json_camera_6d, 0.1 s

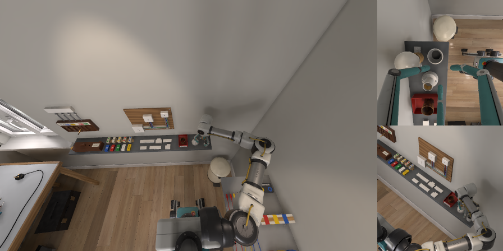R 120 141 1103, 0 59 81, -45 72 -52, 63, tips 0 -38 199, 33 19 199, -33 19 200. Base. Camera 1060, 0 -59 -81
{"arm": {"position": [0.120, 0.141, 1.103], "rotation": [0.894, 0.363, -0.263, -0.449, 0.725, -0.523], "gripper": 0.063, "thumb": [0.000, -0.038, 0.199], "index": [0.033, 0.019, 0.199], "middle": [-0.033, 0.019, 0.200]}, "base": [0.000, 0.000, 0.000]}

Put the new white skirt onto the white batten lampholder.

{"arm": {"position": [0.159, 0.132, 1.117], "rotation": [0.865, 0.405, -0.298, -0.502, 0.696, -0.513], "gripper": 0.063, "thumb": [0.000, -0.038, 0.199], "index": [0.033, 0.019, 0.199], "middle": [-0.033, 0.020, 0.200]}, "base": [0.000, 0.000, 0.000]}
